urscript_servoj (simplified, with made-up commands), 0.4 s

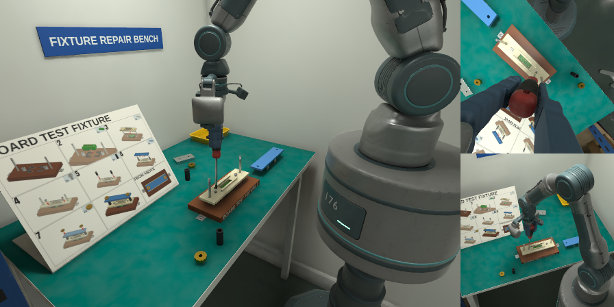R joints 28 23 122 0 34 -5, 422 -212 210, 1 0 -100, 40 92 0, 30. Torso joints 258. Base. Camera 589 408 483, -29 -85 -43, -95 32 0
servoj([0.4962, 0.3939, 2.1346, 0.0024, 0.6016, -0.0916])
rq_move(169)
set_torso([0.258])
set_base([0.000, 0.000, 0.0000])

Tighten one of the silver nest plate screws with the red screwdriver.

servoj([0.5081, 0.3895, 2.1371, 0.0088, 0.6033, -1.0050])
rq_move(195)
set_base([0.000, 0.000, -0.0003])
